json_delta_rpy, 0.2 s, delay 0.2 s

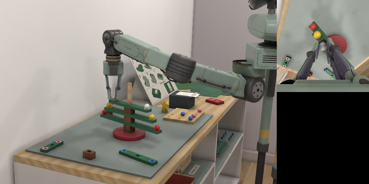R 784 -18 169, 0 0 -100, -98 -19 0, 19. Base. Camera 542 1618 585, 8 -97 -24, -100 -9 2

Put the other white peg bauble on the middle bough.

{"arm": {"grip": 0.24}}
